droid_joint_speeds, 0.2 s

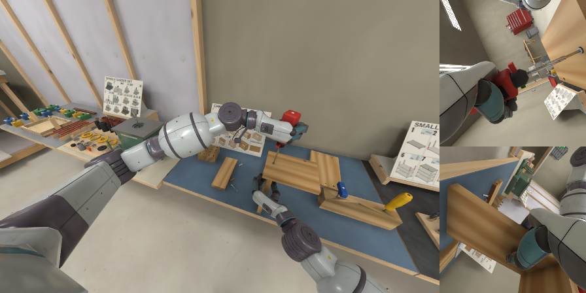R joints 41 40 -51 122 -32 -21 -22, 664 -8 932, 100 3 2, -3 100 0, 11, tips 21 37 154, 28 69 154, 5 69 153. L joints 79 41 -53 110 -57 31 47, 719 -71 1183, 70 -71 -8, 70 71 -10, 0, tips 13 -55 141, 27 -39 131, 8 -43 97. Torso joints 474. Base. Head 22 38. Camera 199 32 1448, 73 29 -62, 37 -93 0

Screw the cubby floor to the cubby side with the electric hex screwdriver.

[0.01, 0.00, 0.00, -0.01, 0.00, 0.00, 0.00, 1.00, 0.000, 0.000, 0.000, 0.000, 0.000, 0.000, 0.000, 0.000, 0.000, -0.09, -0.02, 0.07, -0.03, 0.07, 0.03, -0.13, 1.00, 0.000, 0.000, 0.000, 0.000, 0.000, 0.000, 0.000, 0.000, 0.000, 0.000, 0.000, 0.000, 0.00, 0.00, 0.00]
